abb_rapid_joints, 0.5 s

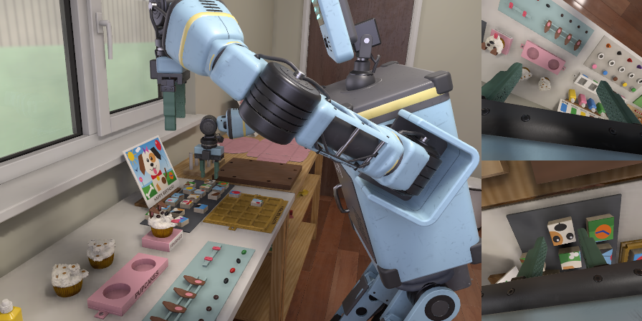R joints 78 64 -60 68 77 -85 -75, 502 -564 45, -1 -1 -100, -97 24 1, 46. L joints 138 32 -82 78 109 -116 52, 504 203 437, 0 0 -100, 0 100 0, 110. Torso joints 453. Base. Camera 365 1017 605, 1 -95 -30, -100 -1 2
T_ROB_R: MoveAbsJ [78.4,64.1,-60.4,68.4,77.0,-85.5,-74.6], vmax, fine, tool0;
T_ROB_R: g_MoveTo 46.3;
T_ROB_L: MoveAbsJ [137.6,31.5,-81.8,77.6,109.1,-115.5,52.1], vmax, fine, tool0;
T_ROB_L: g_MoveTo 110.0;
Set_torso [453.0];
Set_base [0.0,0.0,0.0];

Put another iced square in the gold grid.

T_ROB_R: MoveAbsJ [75.9,63.4,-60.5,67.3,76.7,-82.2,-75.6], vmax, fine, tool0;
T_ROB_R: g_MoveTo 40.3;
